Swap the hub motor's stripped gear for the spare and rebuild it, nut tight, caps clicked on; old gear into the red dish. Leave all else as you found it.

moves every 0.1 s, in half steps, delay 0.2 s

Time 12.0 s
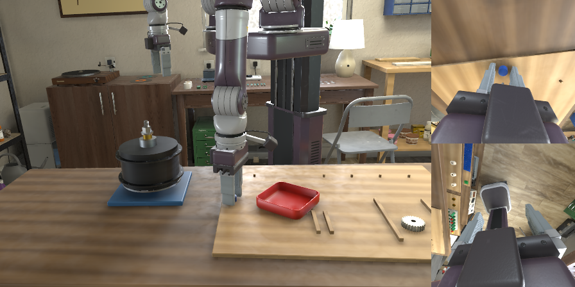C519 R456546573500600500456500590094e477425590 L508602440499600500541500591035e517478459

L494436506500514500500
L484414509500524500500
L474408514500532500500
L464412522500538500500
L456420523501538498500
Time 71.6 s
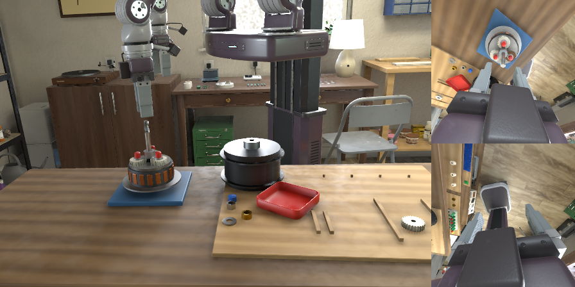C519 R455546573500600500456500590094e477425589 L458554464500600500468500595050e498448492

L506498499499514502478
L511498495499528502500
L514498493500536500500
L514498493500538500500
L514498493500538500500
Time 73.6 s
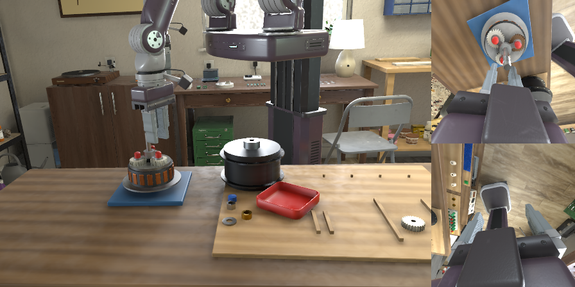C519 R455546573500600500456500590094e476425589 L465572459501600501556499583028e497459485

hold
hold
L502498501
hold
L502498501500500500472
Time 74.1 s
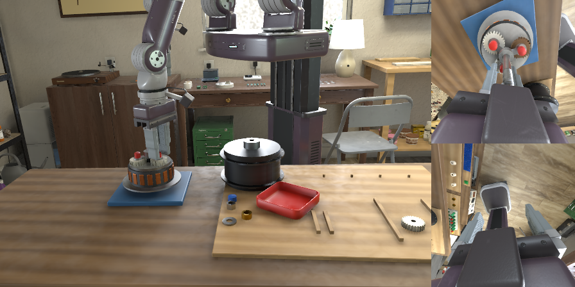C519 R455546573500600500456500590094e477425589 L465580459500600500555500583028e496465484

hold
hold
hold
hold
L501494503
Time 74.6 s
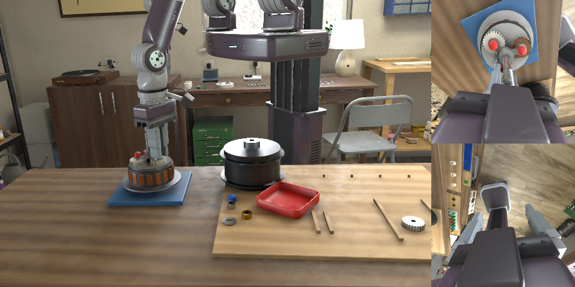C519 R455546573500600500456500590094e476425589 L465580459500600500555500583013e496465484

L501488503
L501474503
L503464499
L509466487
L516474470
L525494445500498500500
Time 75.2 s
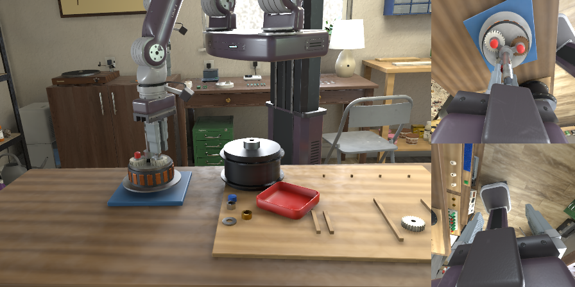C519 R455546573500600500456500590094e477425589 L465576459500600500555500583013e497462485

L532516423
L537536416500498500500
L536550418499498502500
L532564427
L529572438497498501500
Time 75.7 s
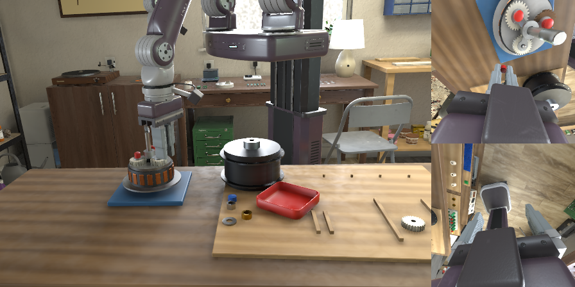C519 R455546573500600500456500590094e476425589 L472577443500600501554499584013e502466475

L522578452
L515578467497498501500
L508560484
L502538497
L501518503
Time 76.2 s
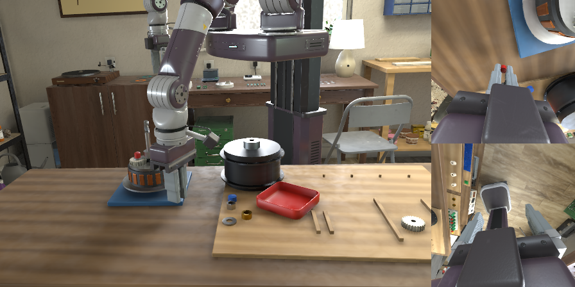C519 R455546573500600500456500590094e477425589 L478596428500600502553499585013e506487465

hold
hold
hold
L502504501e504514505
L502512501
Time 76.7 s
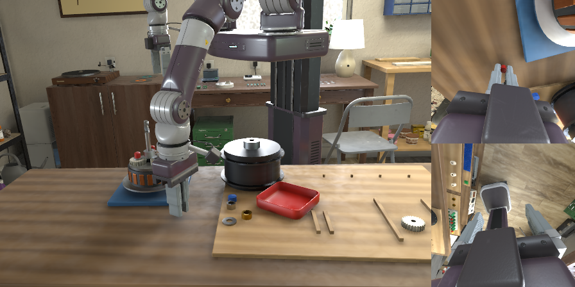C519 R455546573500600500456500590094e476425589 L478602427500600500553500585013e506493465

L501512503
L501508503500500500515
L501504503
hold
hold
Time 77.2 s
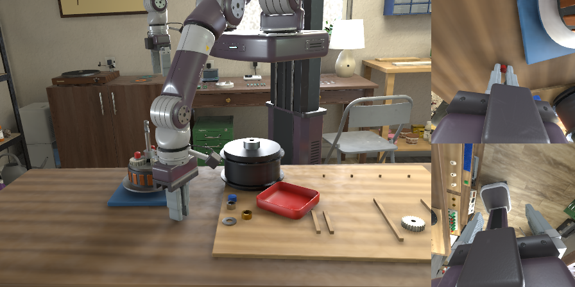C519 R455546573500600500456500590094e477425589 L479604427500600501553499585027e506496466

L502494501
L502482501
L501468503499496502500
L498448506500482500500
L496430509500470500500
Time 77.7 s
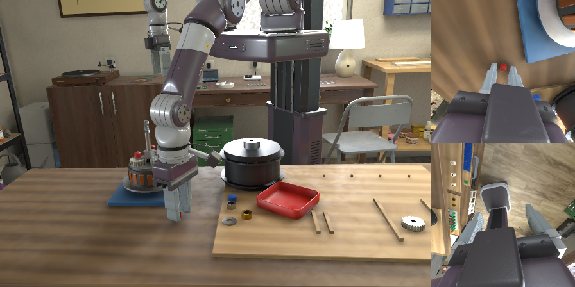C519 R455546573500600500456500590094e477425589 L478602427499600501553500585028e506495466

L490424515500464500500
L486424522501462498500
L482428527501462498500
L478430529501460498500
L472434534501460498500
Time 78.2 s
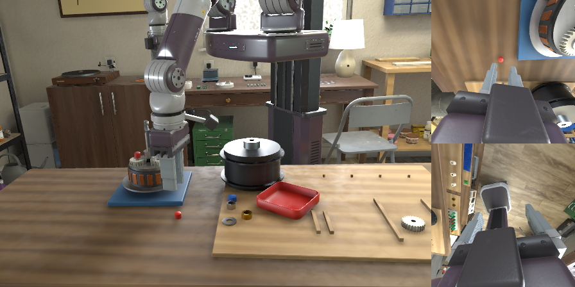C519 R456546573500600500456500590094e477425589 L476585430499600500526501597028e506479468

L470436538501462498500
L468440541503462499500
L466442544503462499500
L464446546500462500500
L461450548500462500500
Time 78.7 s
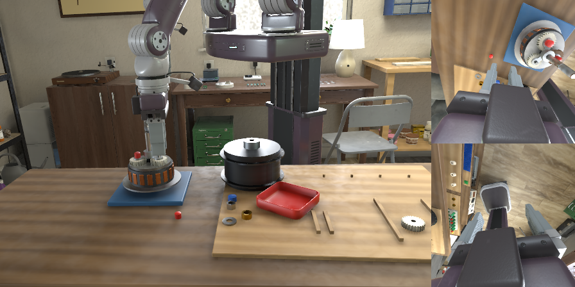C519 R455546573500600500456500590094e477425589 L468568439499600500490500600028e503464475

L458454552503462499500
L457460553503462499500
L456470555500462500500
L454480554500462500500
L466504544502468501500
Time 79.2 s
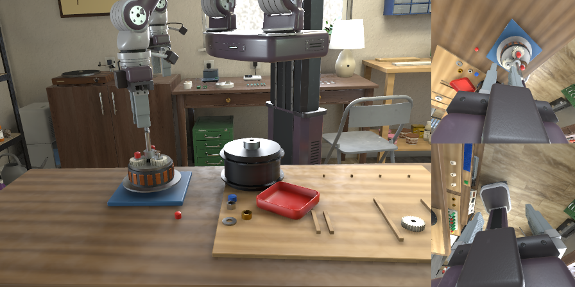C519 R455546573500600500456500590094e477425589 L457557452500600499457500590028e499455485

L478530529502476501500
L491562513
L499586504500496500500
L502590501
L502578501
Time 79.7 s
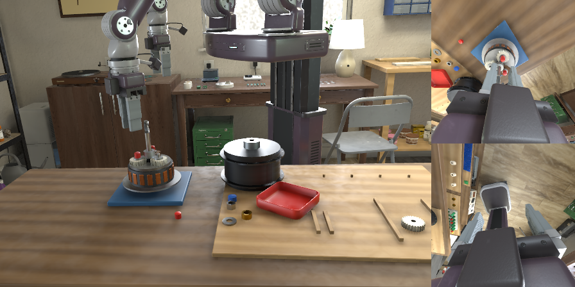C519 R455546573500600500456500590094e477425589 L450565460500600500438500579028e493459489

L503552502
L503528502
L502510501
hold
hold
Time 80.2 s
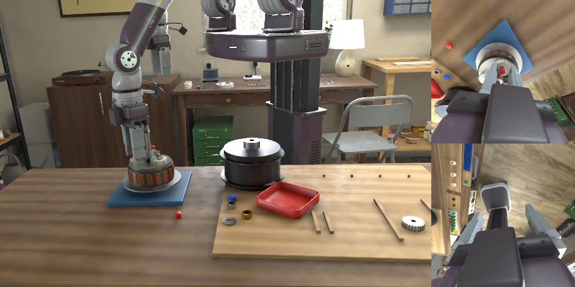C519 R455546573500600500456500590094e477425589 L450580460500600500438500578028e490472487

hold
L502498501500500500472
hold
hold
hold
L502494501
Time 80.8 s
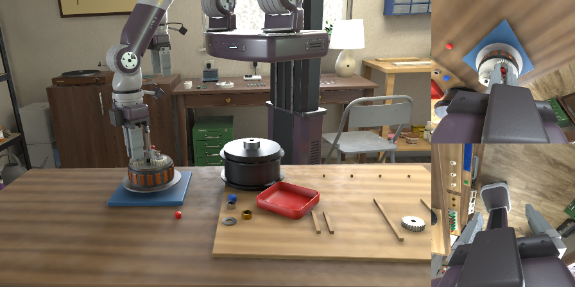C519 R455546573500600500456500590094e477425589 L450580460500600499438500578014e490472487

L502490501
L502478501
L502460501
L502438501
L502414501
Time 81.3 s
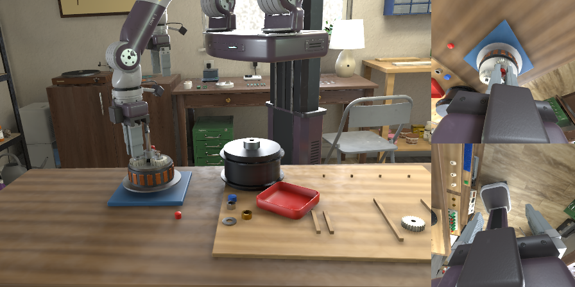C519 R455546573500600500456500590094e477425589 L450577460500600499438500578014e490470487

L502404501
L506410499
L519434489
L542466470
L562502455
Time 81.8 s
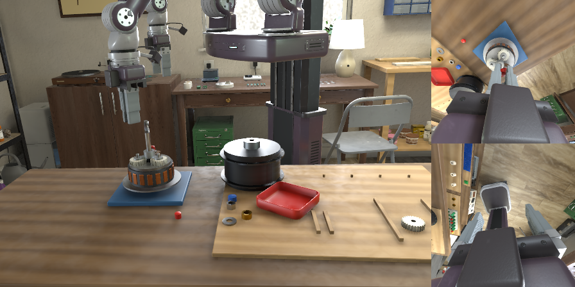C519 R455546573501600500456500590094e477425589 L451556459499600499438500578014e495455490

L575530442
L579548440
L578560441
L573570448
L566578452
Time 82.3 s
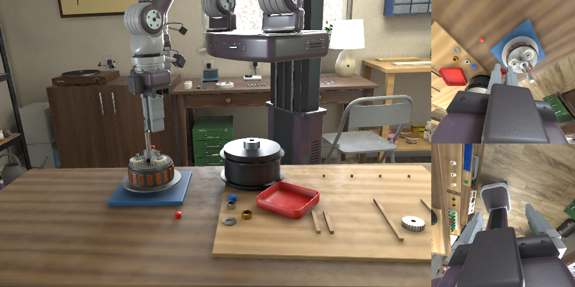C519 R455546573500600500456500590094e477425589 L468561445500600500438500578014e503454482

L558586457
L552594462
L542600470
L531600480
L518586488
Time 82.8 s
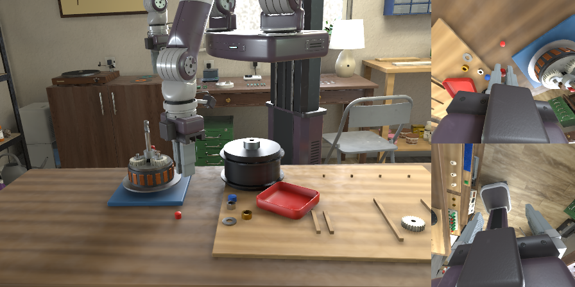C519 R455546573500600500456500590094e477425589 L484584433500600501438500578014e508470470

L508560496
L503534499
L501512503
hold
hold
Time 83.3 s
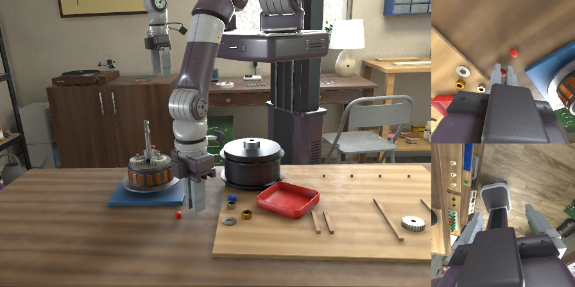C519 R455546573500600500456500590094e477425589 L487602430500600500438500578014e509487465

hold
L500508500
L502518501500500500515
L501514503
L501504503
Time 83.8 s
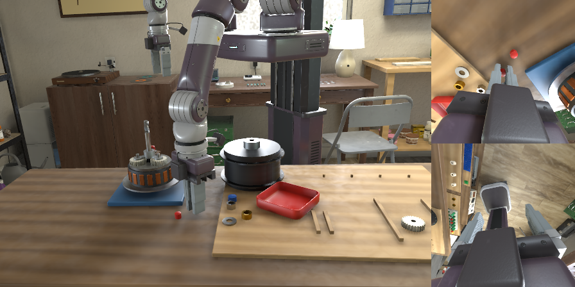C519 R455546573500600500456500590094e477425589 L487603431500600500438500578014e509489465

hold
L502494504
L501482503
L499464502500496500500
L497434508500486500500
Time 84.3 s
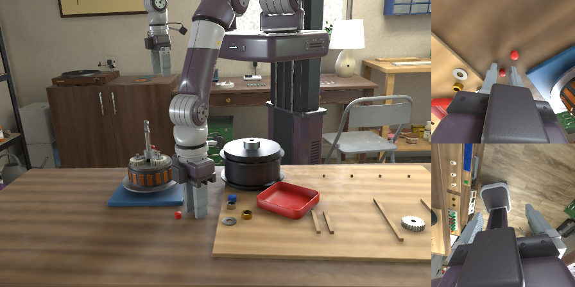C519 R455546573500600500456500590094e477425589 L487604431500600500438500578029e509490465

L492408516500476500500
L483396529500468500500
L475394541500466500500
L468400551503466499500
L461406558503466499500
